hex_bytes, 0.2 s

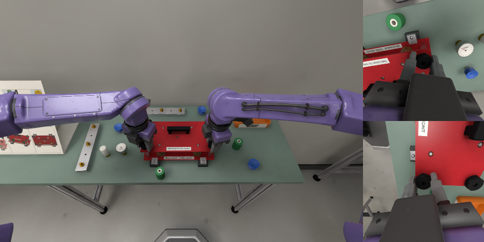R 113 524 307, 0 100 0, -25 0 97, 31. L -132 525 306, 0 100 0, -93 0 36, 31. Base. Head 0 52. Camera 636, 0 78 62, 100 0 0

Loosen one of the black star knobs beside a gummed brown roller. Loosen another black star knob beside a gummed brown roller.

7FD8047FF7FF7FF251FC9800800800805802253FE6800800800800800
